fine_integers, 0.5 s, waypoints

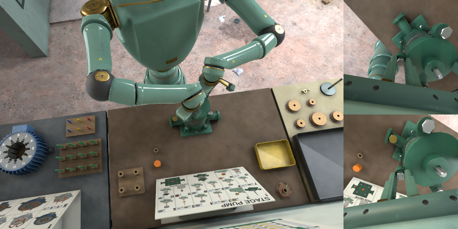R 450 -51 212, 0 0 -100, -39 92 0, 19. L 384 68 213, 0 1 -100, 40 -92 -1, 19. Base. Camera 727 -230 1078, -34 13 -93, 40 92 -2
45023,-5071,21232,-6183,30801,-78,1874,38381,6782,21322,-30707,-6341,48,1870,0,0,0

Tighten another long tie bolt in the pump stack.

44973,-5044,21283,-6043,30814,-80,3080,38250,6840,21234,-30796,-6059,100,2953,-24,-2,-1
